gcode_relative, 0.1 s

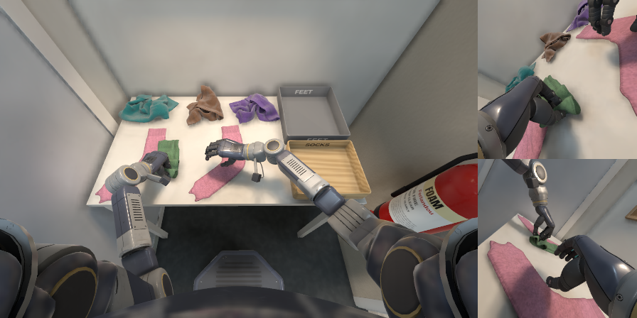R 494 89 865, 12 56 -82, 17 80 57, 50, tips 15 14 125, 21 79 126, 4 79 125, -13 80 122, -27 82 110. L 481 287 826, 16 -2 -99, -97 18 -16, 6, tips 15 -31 125, 21 -50 125, 4 -54 125, -12 -49 122, -27 -49 109. Base. Head 0 58. Camera 101 0 1508, 53 0 -85, 0 -100 0

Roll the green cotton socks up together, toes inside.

T1 G91 G1 X0.0 Y0.0 Z0.0 A0.0 B0.0 C0.0 S50.1
T2 G91 G1 X0.1 Y-0.8 Z4.0 A0.3 B2.5 C0.5 S0.4
